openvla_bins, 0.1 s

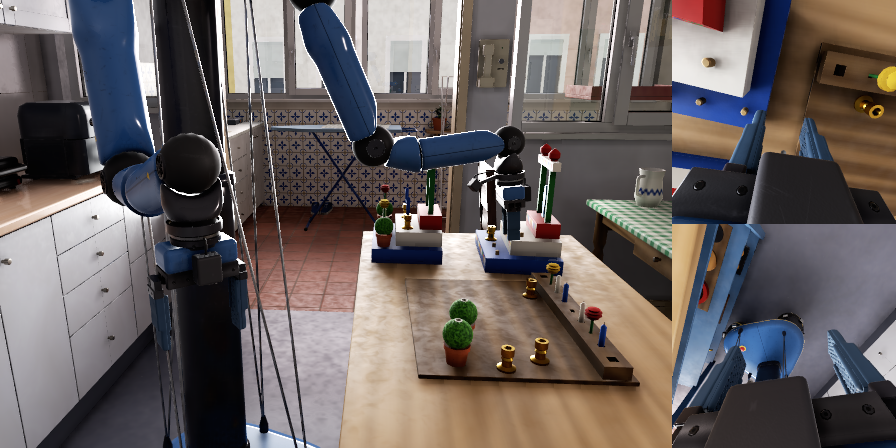R -180 140 719, 0 96 27, -83 15 -54, 94. L 432 20 1309, 12 96 27, -9 28 -96, 40. Base. Camera 495, 0 -96 -27

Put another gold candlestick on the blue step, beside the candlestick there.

128 128 128 128 128 128 255 127 135 111 128 129 127 109 128 128 128
